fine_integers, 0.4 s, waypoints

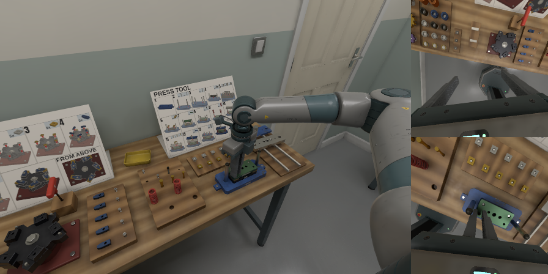R 533 -328 888, 0 0 -100, 38 -93 -1, 14. L 391 400 1126, 0 0 -100, 41 -91 0, 128. Base. Camera 134 -35 1420, 73 -31 -61, -39 -92 0
53260,-32822,88800,-30782,-6007,29,1437,39121,40050,112568,-30698,-6571,61,12800,0,0,0

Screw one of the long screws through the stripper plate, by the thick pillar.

53266,-32765,88743,-29739,-10120,-56,1437,39092,40174,112540,-30749,-6572,105,12800,0,3,2
